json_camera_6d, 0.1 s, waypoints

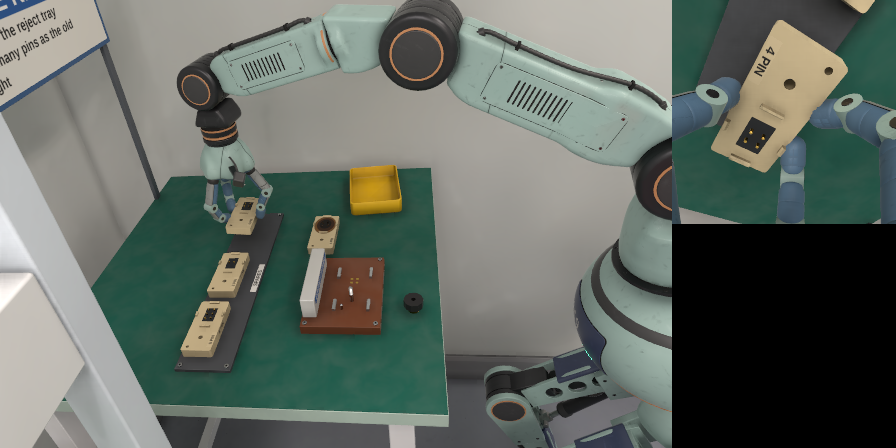R -182 -22 967, 9 81 57, -99 1 14, 41, tips 0 -38 147, 16 17 142, -16 17 143. Base. Camera 1376, -10 -81 -58
{"arm": {"position": [-0.182, -0.022, 0.967], "rotation": [-0.104, 0.581, -0.807, -0.990, 0.013, 0.137], "gripper": 0.041, "thumb": [0.000, -0.038, 0.147], "index": [0.016, 0.017, 0.142], "middle": [-0.016, 0.017, 0.143]}, "base": [0.000, 0.000, 0.000]}

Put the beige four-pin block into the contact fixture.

{"arm": {"position": [-0.177, -0.041, 0.945], "rotation": [-0.103, 0.595, -0.797, -0.994, -0.082, 0.067], "gripper": 0.026, "thumb": [0.000, -0.012, 0.138], "index": [0.005, 0.002, 0.135], "middle": [-0.005, 0.002, 0.135]}, "base": [0.000, 0.000, 0.000]}
